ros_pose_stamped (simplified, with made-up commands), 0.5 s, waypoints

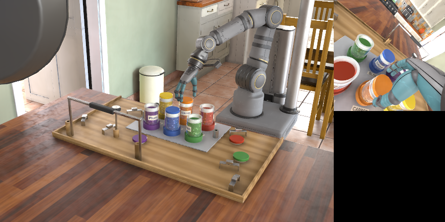R 343 -154 126, 0 2 -100, 95 -31 0, 64, tips 13 1 105, 20 78 105, 5 78 105. Base. Camera 1581 474 705, -78 -46 -42, -51 86 2
pose: {position: {x: 0.3428, y: -0.1541, z: 0.1256}, orientation: {x: -0.809, y: -0.587, z: -0.007, w: 0.007}}
gripper: {position: 0.0644}
thumb: {thumb_x: 0.0129, thumb_y: 0.0006, thumb_z: 0.1045}
index: {index_x: 0.0203, index_y: 0.0775, index_z: 0.1054}
middle: {middle_x: 0.0054, middle_y: 0.0777, middle_z: 0.1050}
base: {forward: 0.0000, left: 0.0000, turn_left: 0.000}

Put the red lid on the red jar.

pose: {position: {x: 0.3588, y: -0.0552, z: 0.1427}, orientation: {x: -0.588, y: -0.809, z: -0.002, w: 0.005}}
gripper: {position: 0.0660}
thumb: {thumb_x: 0.0129, thumb_y: -0.0006, thumb_z: 0.1044}
index: {index_x: 0.0203, index_y: 0.0784, index_z: 0.1053}
middle: {middle_x: 0.0053, middle_y: 0.0788, middle_z: 0.1049}
base: {forward: 0.0000, left: 0.0001, turn_left: 0.000}
